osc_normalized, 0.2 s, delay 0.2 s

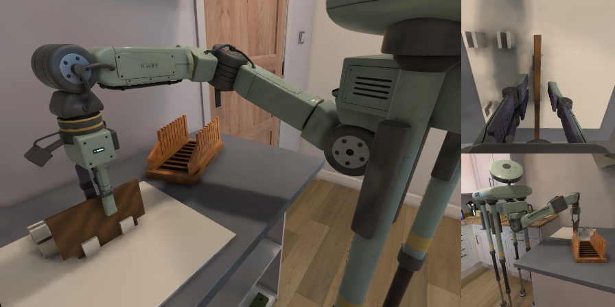R 434 479 101, 0 1 -100, -95 -30 0, 31. Base. Camera -27 477 379, 77 -48 -42, -54 -84 -2

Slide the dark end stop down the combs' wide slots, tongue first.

[-0.001, -0.001, -0.003, 0.000, 0.000, 0.000, 1.00, 0.000, 0.000, 0.000]
